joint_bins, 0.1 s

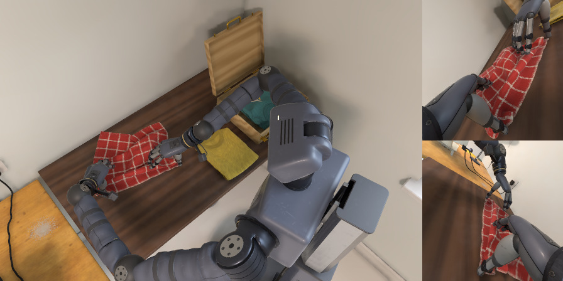R joints 73 42 -102 108 29 -30 53, 520 -39 32, 17 18 -97, 67 70 25, 96, tips 15 -11 123, 21 104 125, 4 105 125, -13 105 122, -28 103 103. L joints 55 29 -53 60 97 -56 -58, 660 136 33, 10 -22 -97, -40 88 -24, 96, tips 15 10 123, 21 -104 125, 4 -104 126, -13 -105 121, -28 -103 103. Torso joints 635. Base. Camera 14 508 1266, 28 -49 -82, -84 -54 4

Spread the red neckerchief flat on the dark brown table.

128 128 128 127 128 128 128 255 128 128 128 128 128 128 128 128 128 128 128 128 128 128 128 128 128 128 128 128 128 128 255 128 128 128 128 128 128 128 128 128 128 128 128 128 128 128 128 128 128 128
